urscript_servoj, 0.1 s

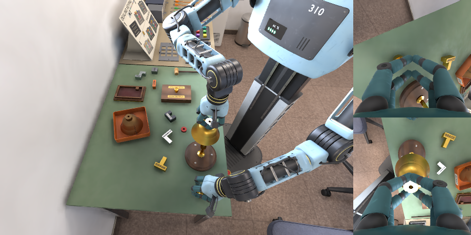R joints 63 15 -76 100 66 -101 123, 397 11 229, -1 -1 -100, 73 -69 0, 0, tips 19 -5 129, 19 1 126, -19 8 128, -19 -10 129. L joints 15 14 -19 79 36 -67 130, 529 142 45, 29 -37 -88, 41 -79 46, 0, tips 19 7 130, 19 -6 130, -19 -7 130, -19 6 130. Torso joints 833. Base. Camera 690 212 749, -34 -45 -83, -81 59 1
servoj([1.1074, 0.2552, -1.3216, 1.7456, 1.1474, -1.7690, 2.1518]) # right
rq_move(255) # right
set_thumb([0.019, -0.005, 0.129]) # right
set_index([0.019, 0.001, 0.126]) # right
set_middle([-0.019, 0.008, 0.128]) # right
set_ring([-0.019, -0.010, 0.129]) # right
servoj([0.2689, 0.2489, -0.3317, 1.3779, 0.6252, -1.1770, 2.2716]) # left
rq_move(255) # left
set_thumb([0.019, 0.007, 0.130]) # left
set_index([0.019, -0.006, 0.130]) # left
set_middle([-0.019, -0.007, 0.130]) # left
set_ring([-0.019, 0.006, 0.130]) # left
set_torso([0.833])
set_base([0.000, 0.000, 0.0000])

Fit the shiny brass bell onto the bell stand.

servoj([1.0974, 0.1672, -1.3732, 1.5719, 1.0967, -1.6752, 2.0648]) # right
set_thumb([0.019, 0.000, 0.127]) # right
set_index([0.019, -0.006, 0.122]) # right
set_middle([-0.019, -0.003, 0.122]) # right
set_ring([-0.019, 0.006, 0.120]) # right
servoj([0.2664, 0.2498, -0.3316, 1.3844, 0.6246, -1.1795, 2.2740]) # left
rq_move(254) # left
set_thumb([0.019, 0.006, 0.130]) # left
set_index([0.019, -0.003, 0.129]) # left
set_middle([-0.019, -0.004, 0.129]) # left
set_ring([-0.019, 0.002, 0.128]) # left
set_base([0.000, 0.000, 0.0004])
